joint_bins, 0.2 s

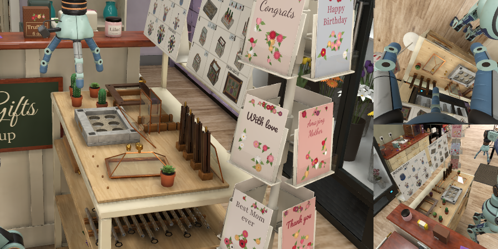R joints 55 2 93 7 80 -146, 255 -329 1202, 0 0 -100, 0 100 0, 142, tips 0 -82 147, 71 41 147, -71 41 147. Torso joints 266. Base. Camera 55 -1646 1617, 34 86 -38, 94 -33 7

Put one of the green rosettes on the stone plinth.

129 128 129 128 128 127 255 128 128 128 128 128 128 128 128 128 128 140 109 130
